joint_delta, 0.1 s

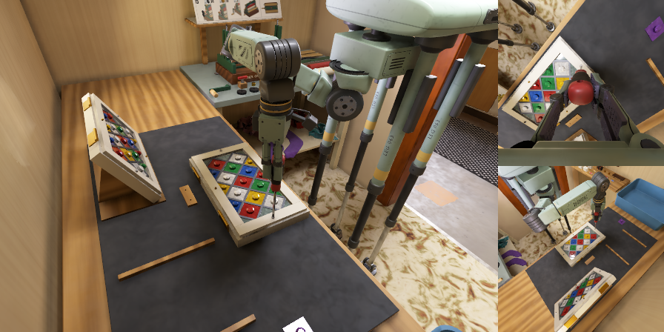R joints 40 112 -70 113 -59 96 -56, 586 168 221, -5 5 -100, 70 71 0, 31. Torso joints 617. Base. Camera 887 592 622, -38 -69 -61, -89 46 3

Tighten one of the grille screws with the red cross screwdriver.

R514498504524489483790491 B500500500
